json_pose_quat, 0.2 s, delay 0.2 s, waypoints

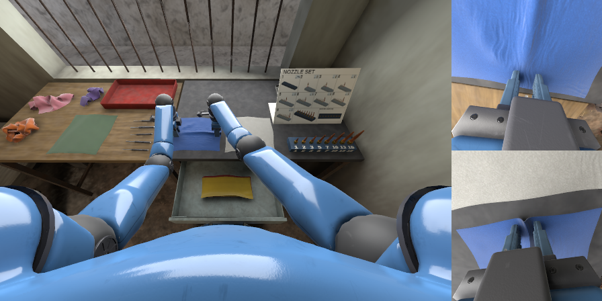R 656 50 854, 0 1 -100, -100 0 0, 26. L 654 287 854, 0 3 -100, -100 0 0, 26. Base. Head 0 58. Camera 98 0 1548, 53 0 -85, 0 -100 0
{"right": {"position": [0.656, 0.050, 0.854], "rotation": [0.004, -0.707, 0.707, 0.004], "gripper": 0.026}, "left": {"position": [0.654, 0.287, 0.854], "rotation": [0.010, -0.707, 0.707, 0.008], "gripper": 0.026}, "base": [0.000, 0.000, 0.000], "head": [0.000, 1.013]}

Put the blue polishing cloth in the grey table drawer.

{"right": {"position": [0.657, 0.050, 0.850], "rotation": [0.004, -0.710, 0.705, 0.003], "gripper": 0.019}, "left": {"position": [0.654, 0.287, 0.850], "rotation": [0.007, -0.711, 0.704, 0.006], "gripper": 0.019}, "head": [-0.005, 1.012]}
